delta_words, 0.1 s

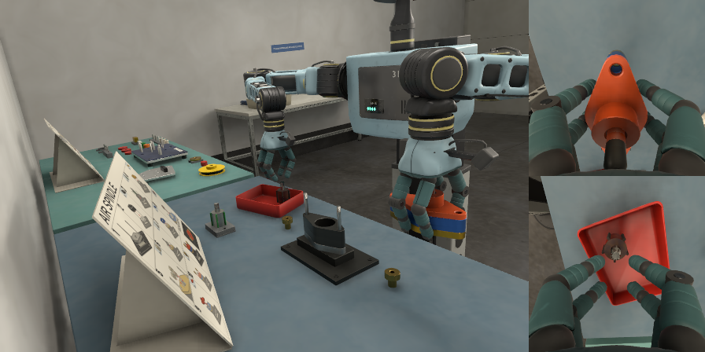R 4 337 1076, -2 100 -1, -85 -3 -53, 26, tips 19 -21 131, 19 21 131, -19 21 131, -19 -21 131. L 226 266 534, 0 100 0, -85 0 -53, 42, tips 19 28 130, 19 -30 131, -19 -30 131, -19 29 131. Base. Camera 1297, -3 30 95, 99 11 0

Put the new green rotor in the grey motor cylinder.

R left 16 up 50 near 11 tipaway 0 open 1t500499500i500500500m500500500r500500500 L up 2 tipaway 0 close 15t500477493i502539483m502539482r502463483 B500500500
